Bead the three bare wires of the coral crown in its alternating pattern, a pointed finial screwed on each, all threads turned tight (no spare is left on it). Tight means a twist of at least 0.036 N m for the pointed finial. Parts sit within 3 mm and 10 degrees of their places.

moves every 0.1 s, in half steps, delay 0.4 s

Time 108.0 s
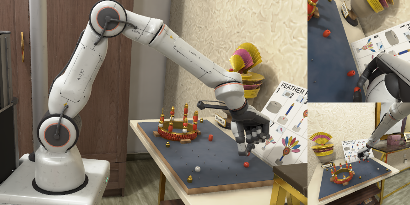C515 R593615529523596483559500581002t524548655i526581656m509562591r486559582l469559574e470508501

R415472552502470501500
R417472553500470503500
R416472555500470503500
R417474553500470503500
R415474552500468503500
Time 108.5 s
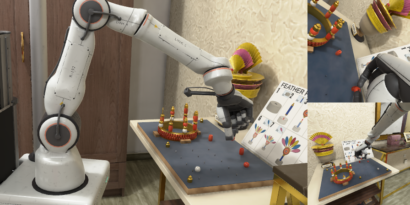C515 R578606539526596487543500590002t524548655i526581656m509562591r486559582l469559574e459504501

R415472552502468504500
R414472554502468504500
R417474553500470503500
R417474553502470501500
R417472553503468502500
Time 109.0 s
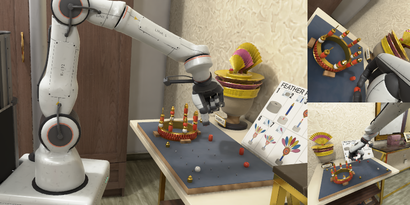C515 R554598556529596495513501599002t524548655i526581656m509562591r486559582l469559574e442501499

R417472553502468504500
R421474551502470504500
R430480546502472504500
R444494536500476503500
R466526523500486503500
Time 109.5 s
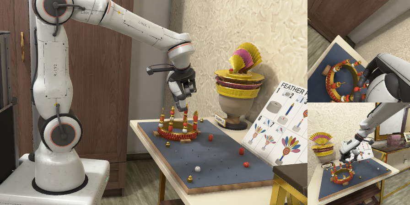C515 R531590571529596503484501599002t524548655i526581656m509562591r486559582l469559574e432502495

R482552512
R492554504
R498536499
R500516497
hold
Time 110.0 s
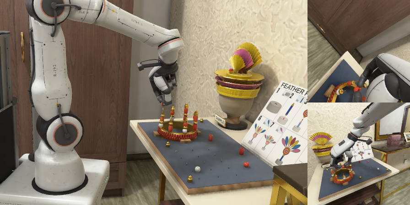C515 R519594580527596508468501595002t524548655i526581656m509562591r486559582l469559574e432502494

hold
hold
hold
hold
R501500498
hold
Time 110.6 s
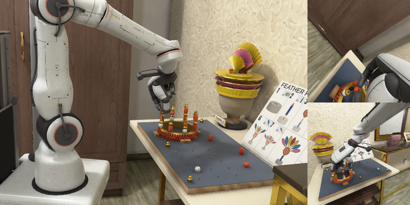C515 R518599580526596508468501595002t524548655i526581656m509562591r486559582l469559574e433501495

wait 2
R498506499
R498516499501500498500
R500520497
R500518497
R500520497
R498522499t500503498i500498499m500501500r500501499
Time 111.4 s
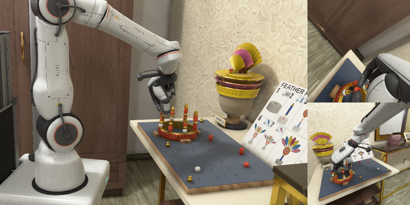C515 R519600580527596508468501595002t524548655i526581656m509562591r486559582l469559574e433501495

R498514499t500501500i500499500m500501500r500500499
Rt500499500i500501500m500499500r500499500
R500498497t500498500m500499500r500500501
Rt500498500i500502500
Rt500496500i499506500m500500503r500500502l500499502
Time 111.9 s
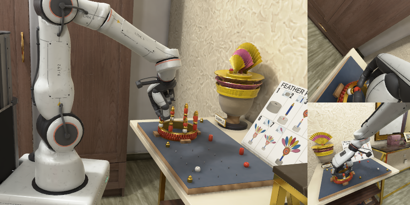C515 R519606580527596508468501595003t524548655i526581656m509563591r486560582l469559574e435501496

Rt500498500i499507500m500499508r500497504l500500504
Rm500500509r500496505l500499505
Rm500500509r500497505l500499505
Rm500501506r500500503
Rr500500503l500500502
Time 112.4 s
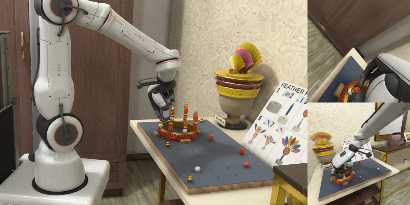C515 R519606580527596509468500595009t524544655i525587656m509562595r486558584l469558576e435501496

Rm500500502r500500503l501500502
Rr500500503l501500502
Rr500501502
Rr500501502l500499502
R498496499
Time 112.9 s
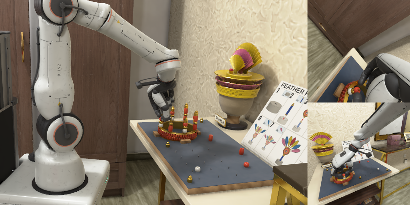C515 R519606580527596509468501595010t524544655i525589656m509562604r486556590l469557581e435501496

R498486499r500501501
R500470497t501499500i500501500l501499501
R502448497t500499500
R509432494
R532440483502504494500
R555464468503506490500
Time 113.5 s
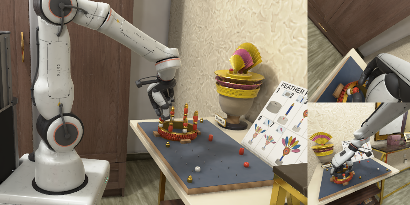C515 R518604580527596509468501595010t524544655i525589656m509561605r486557594l469556584e435501496

R577484459503508485500
R587498455503508482500
R590506451503508482500
R590506451503510482500
R590506451502510480500
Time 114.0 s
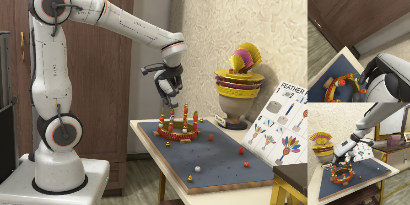C515 R527591576533594510471500596011t524543655i525590656m509562605r486557594l470555585e432502495

R590506451502510480500
R591506452502510480500
R591504452502510480500
R590506451502510480500
R590506451502510480500
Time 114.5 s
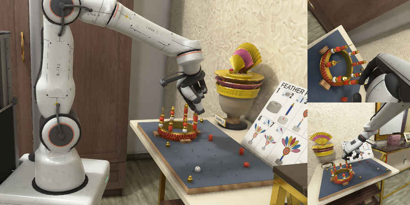C515 R555592562549587509480501598011t524543655i525590656m509562605r486557594l470555585e440501498

R588506453502510480500
R590510454502510480500
R575530461503508482500
R557552469502506487500
R528568481
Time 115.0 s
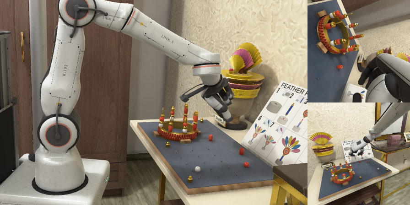C515 R580593549564577507488501599011t524543655i525590656m509562605r486557594l470555585e452503499

R507574493499502494500
R498560499
R497540500
R496518499500500500500
hold
